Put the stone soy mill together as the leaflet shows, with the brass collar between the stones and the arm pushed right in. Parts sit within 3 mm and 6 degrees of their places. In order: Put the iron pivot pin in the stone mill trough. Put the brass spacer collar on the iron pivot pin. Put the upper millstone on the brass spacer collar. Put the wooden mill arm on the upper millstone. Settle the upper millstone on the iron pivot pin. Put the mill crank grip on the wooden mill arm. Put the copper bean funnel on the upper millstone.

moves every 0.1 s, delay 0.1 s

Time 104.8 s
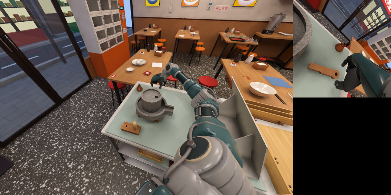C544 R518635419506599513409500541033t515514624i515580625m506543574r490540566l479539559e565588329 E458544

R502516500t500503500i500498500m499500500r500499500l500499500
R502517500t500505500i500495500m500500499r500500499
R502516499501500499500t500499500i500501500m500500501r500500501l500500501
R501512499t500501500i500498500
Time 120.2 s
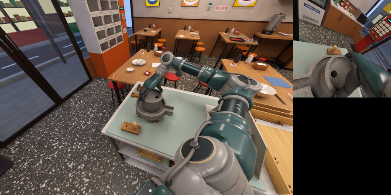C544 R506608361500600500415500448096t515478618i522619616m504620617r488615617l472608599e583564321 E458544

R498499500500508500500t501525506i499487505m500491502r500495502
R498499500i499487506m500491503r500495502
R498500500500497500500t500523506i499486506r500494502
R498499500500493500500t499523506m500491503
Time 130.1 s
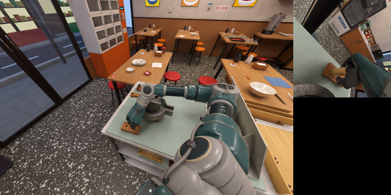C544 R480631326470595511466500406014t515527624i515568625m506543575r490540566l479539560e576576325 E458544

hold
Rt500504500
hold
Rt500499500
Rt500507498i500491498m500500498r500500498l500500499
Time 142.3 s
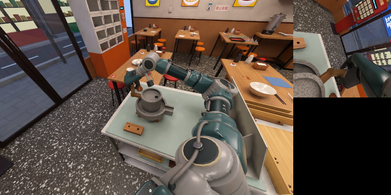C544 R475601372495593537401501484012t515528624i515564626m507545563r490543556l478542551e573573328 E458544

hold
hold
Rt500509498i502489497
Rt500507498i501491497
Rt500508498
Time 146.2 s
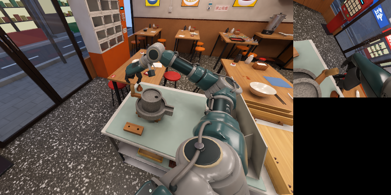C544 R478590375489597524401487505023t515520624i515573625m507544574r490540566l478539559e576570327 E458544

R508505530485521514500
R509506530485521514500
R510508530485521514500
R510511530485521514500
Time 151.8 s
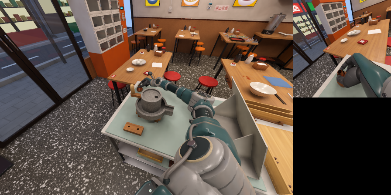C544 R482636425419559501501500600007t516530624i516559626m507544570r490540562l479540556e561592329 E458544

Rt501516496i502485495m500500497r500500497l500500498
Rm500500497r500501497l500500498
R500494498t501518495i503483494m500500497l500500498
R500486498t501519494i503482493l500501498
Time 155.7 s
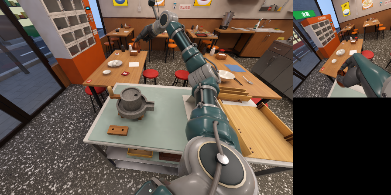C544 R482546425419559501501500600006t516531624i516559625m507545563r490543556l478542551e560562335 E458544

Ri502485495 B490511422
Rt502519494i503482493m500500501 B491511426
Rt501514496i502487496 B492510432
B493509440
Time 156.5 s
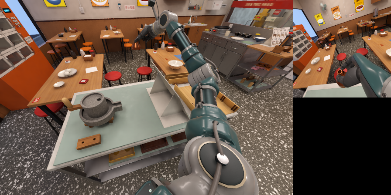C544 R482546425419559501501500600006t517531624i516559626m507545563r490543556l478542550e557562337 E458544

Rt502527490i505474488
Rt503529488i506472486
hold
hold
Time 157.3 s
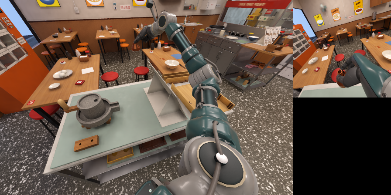C544 R479549421424565502496493600006t517531624i516558625m507545563r490543556l478542550e559563337 E458544

R469518463519487481500t501522492i504478491
R468519461520487480500t501525490i504476489
R467519460521487480500t502528489i505473487
R468519460521487481500t503529488i504471485
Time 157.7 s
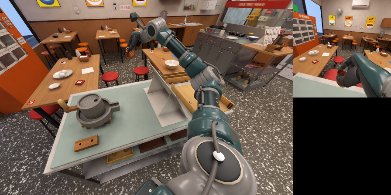C544 R467557406444582511474470592006t516531624i519559626m507545563r490543556l478542550e561565336 E458544

R468520460520487481500e495502502
R468521460520487480500i505471486e493501503
R467520459520486480500
R467521459520486480500
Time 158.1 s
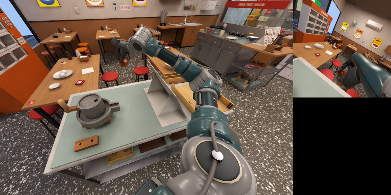C544 R454566391465589528447456573006t516531624i516558625m507545563r490543556l478542550e557566338 E458544

R468521460520487480500
R468521460520487481500
R468522459520487481500
R469523459520487480500e469503507
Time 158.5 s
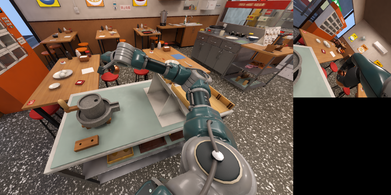C544 R441575376482585549423457547006t516531624i516558625m507545563r490543556l478542550e547569341 E458544

R469522459520487480500e468501507
R469522460520487480500
R469523460520487480500t501522492i504479491m500500499
R469523460521487481500t500513496i502487495
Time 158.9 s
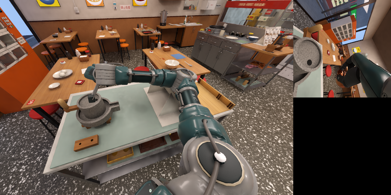C544 R429584360495571570406473520006t516531624i516559625m507545563r490543556l478542550e531569343 E458544

R471523461520487481500
R474523464518488482500i501486495
R481523476512492487500
R489523488506495492500e484505497
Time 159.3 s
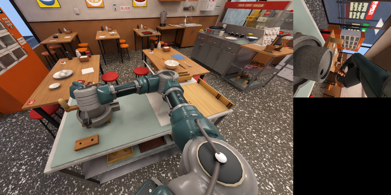C544 R418591348497550587400495499007t516530624i516559625m507545562r490543556l478542550e516571345 E458544

R496519497502498496500e492503498
R500514501
hold
hold
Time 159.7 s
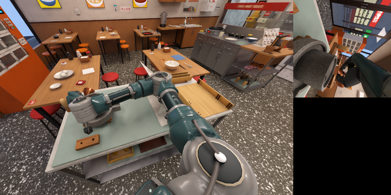C544 R416596346496546589400500496007t516530624i516559625m507545562r490543556l478542550e514572345 E458544

hold
hold
hold
R501513503502500500500
R500520504505499500500
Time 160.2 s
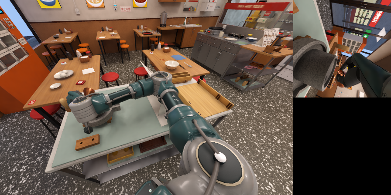C544 R416596346496545589400499496007t516530624i516559625m507545562r490543556l478542550e515573345 E458544

R500501503500500500500
hold
hold
hold
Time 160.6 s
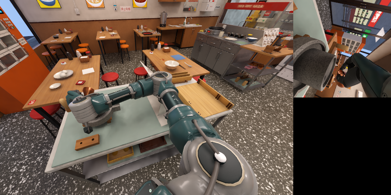C544 R415595346496545589400499496007t516530624i516559625m507545562r490543556l478542550e514572345 E458544

hold
hold
Re499491501
Re499482502
Rt500515496i503485495m500500501e498472502
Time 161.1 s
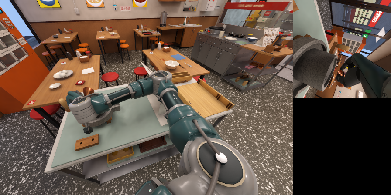C544 R415597345496545589400499496007t516530624i516559625m507545562r490543556l478542550e513568343 E458544

Re497471501
hold
Rt500514496i501486495
hold
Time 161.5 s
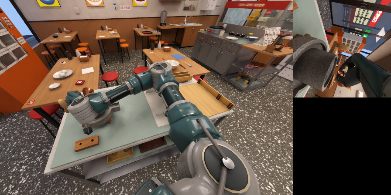C544 R416596345496545589400499496007t516530625i516559626m507545563r490543556l478542550e513561343 E458544

R500500499
hold
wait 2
R501500499
R502500500 B500502500
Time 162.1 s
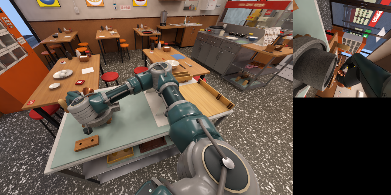C544 R416597345496545589400499496007t516530625i516559626m507545563r490543556l478542550e513562343 E458544

R502500501 B500503500
R502500501 B500505500
R503500502 B499505500
R505500504 B499507500
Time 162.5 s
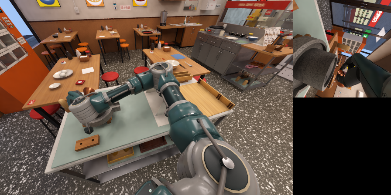C544 R416597346496545589400499496007t516530625i516559626m507545563r490543556l478542550e514562343 E458544

R506499505 B499507500
R506499505 B500509500
R506500505 B499510501
R507500507 B499511501
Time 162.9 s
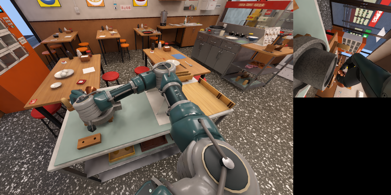C544 R419596348496545589400499496007t516530625i516559626m507545563r490543556l478542550e517562343 E458544

R508500507 B499511500
R509499508 B499512499
R509500508 B499513500
R509500508 B499514501
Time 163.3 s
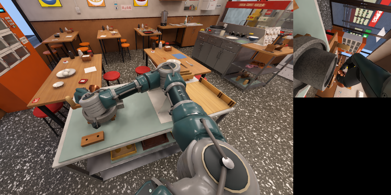C544 R422597352496545589400499496007t516530625i516559626m507545563r490543556l478542550e523562343 E458544

R510499509 B499515500
R510499510 B498516500
R511499510 B498516500
R511499510 B498516500
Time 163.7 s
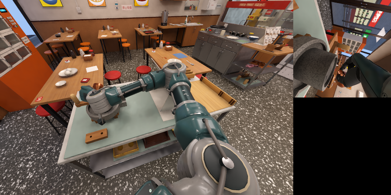C544 R426597356496545589400499496007t516530625i516559626m507545563r490543556l478542550e529562343 E458544

R512500511 B499517500
R512500512 B499517500
R511499512 B498518500
R511499511 B498518500
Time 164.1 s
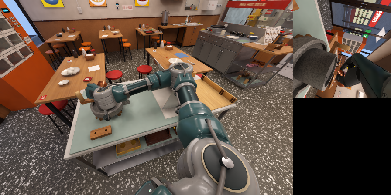C544 R431597362496545589400499496007t516530625i516559626m507545563r490543556l478542550e536562343 E458544

R513499511 B498518500
R512499511 B499517500
R512500512 B499517500
R512500512 B498518501
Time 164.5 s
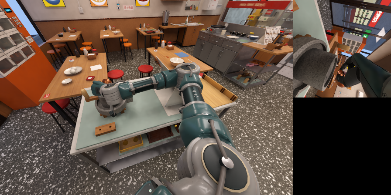C544 R436597367496545589400499496007t516530625i516559626m507545563r490543556l478542550e542562342 E458544

R512499511 B498518501
R511498510 B498517500
R511499511 B499516500
R511500511 B499516500
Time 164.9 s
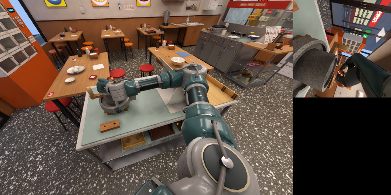C544 R441597372496545589400499496007t516530625i516559626m507545563r490543556l478542550e548562340 E458544

R511499510 B499516500
R510499509 B498515500
R510499509 B498514500
R509499508 B499514500
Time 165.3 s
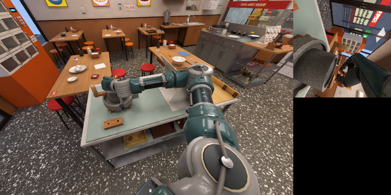C544 R446597377496545589400499496007t516530625i516559626m507545563r490543556l478542550e553562339 E458544

R509499508 B499513500
R507500507e508493498 B499512500
R507500507 B499511500
R507498506 B499510500
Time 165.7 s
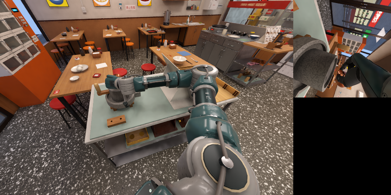C544 R449597381496545589400499496007t516530625i516559626m507545563r490543556l478542550e556561338 E458544

R506500505 B499509500
R506499504 B499508500
R505499504 B500507500
R504499503 B500506500
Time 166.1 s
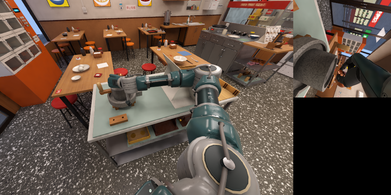C544 R452597383496545589400499496007t516530625i516559626m507545563r490543556l478542550e559561337 E458544

R503499502 B500505500
R502499501 B499504500
hold
R501499499
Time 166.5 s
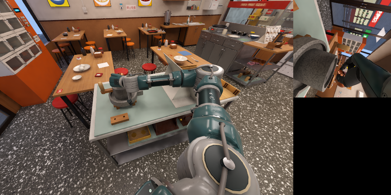C544 R453597385496546589400499496007t516530625i516559626m507545563r490543556l478542550e560561337 E458544

hold
hold
hold
hold
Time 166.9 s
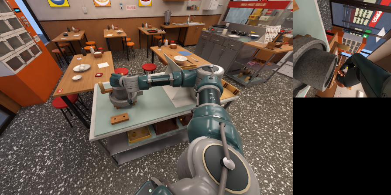C544 R453597385496545589400499496007t516530625i516559626m507545563r490543556l478542550e560561337 E458544

R498499499501505500500
R497500499501510500500
R494501500502517500500
R492501501503523499500
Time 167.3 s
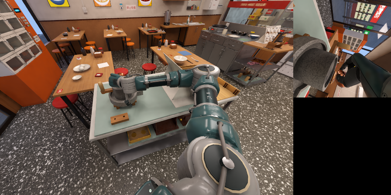C544 R452598386508544589400499510007t516530625i516559626m507545563r490543556l478542550e554562339 E458544

R491501501503525499500t501516495i503485494
R492501500503524499500t501519494i503482493
R495501500502519500500t502522492i504479491e464500506
R497500499502513500500t502524491i504477490e474499503
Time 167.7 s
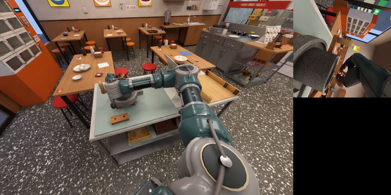C544 R451598386537541583409499541006t516531624i517559625m507545563r490543556l478542550e536563343 E458544

R499499499501508500500t502522492i503478491
Rt501519494i500481492m500500499
Rt502513496i501486495
R500499499
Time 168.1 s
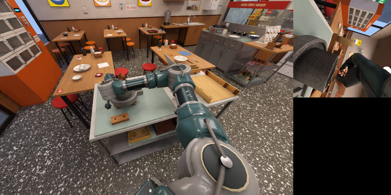C544 R450599386542541581412499547006t515531624i516559625m507545562r490543556l478542550e533564344 E458544

Ri502486495
Rt501514496
hold
hold
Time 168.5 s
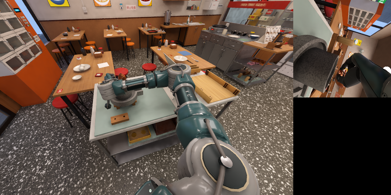C544 R450599386542541581412499547007t516530624i516559625m507545562r490543556l478542550e532564344 E458544

hold
hold
R501499499
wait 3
R499505498501501499500
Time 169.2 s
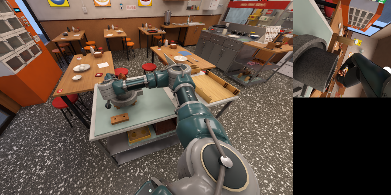C544 R451599386542541581412499547007t516530624i516559625m507545562r490543556l478542550e533564344 E458544

R499510499502501499500
R499513499503501499500
R499512499503501499500
R499510498
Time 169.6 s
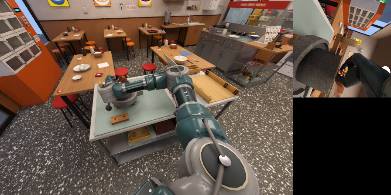C544 R450604387544538581412499548007t516530624i516559625m507545562r490543556l478542550e531566344 E458544

R499507499
R500504499
hold
hold
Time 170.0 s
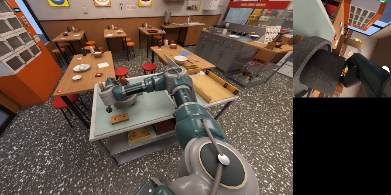C544 R450606387545537581413499549007t516530624i516559625m507545562r490543556l478542550e530568343 E458544

hold
R500498498t500507498i501493498
Rt500501500i500499500
Rt500499500i500501500
Rt500499500i500502500
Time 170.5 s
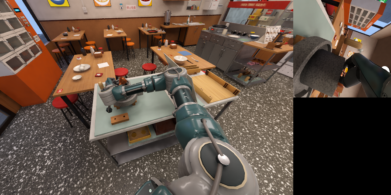C544 R450606387545537581413499548008t516529625i515560626m507545562r490543556l478542550e530567344 E458544

R500499499t500498500
Rt500498500i499502500
Rt500492500i500509500m500499504r500499504l501498502
Rt499492500i499510500l501498505
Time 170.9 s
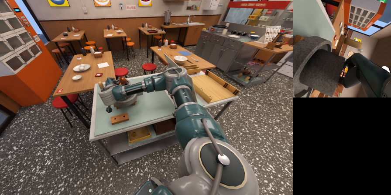C544 R450605387545537581413499548012t516527625i515563626m507545562r490543556l478541550e530567344 E458544

Rt499495500i500508500m499499508r500498507l500499504
Rt500499500l500499506
Rt500501500m500500506r500500503
Rm500499503r500500502
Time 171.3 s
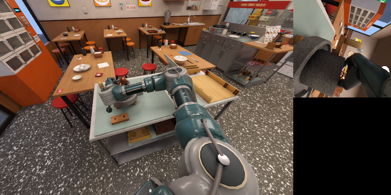C544 R450605387545537581413499548022t515520625i515572626m506544570r490540563l478539557e530567344 E458544

Rm500500502r500500502l501500502
Rm500500502
R500498498r500500501
R497492493
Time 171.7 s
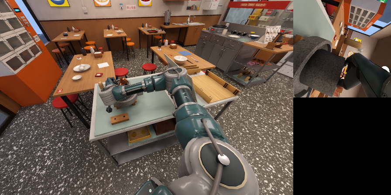C544 R450605387545537581413499548022t515521625i515573626m506543574r490541565l479539560e530567344 E458544

R495485490499500500500t500499500i500501500
R499477496494500503500t500493500i500507500
R506472506487500507500t500487500i500512500
R512475515480500511500t500484500i500516500
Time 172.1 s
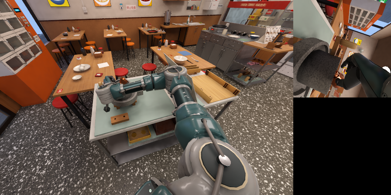C544 R450599385543543579413499548028t515517625i515577626m506543574r490541566l479539560e533564344 E458544

R512481517476501514500t500487499i500513499e527487498
R510485516474501515500
R508487513474500516500t500496500
R508490511473500516500
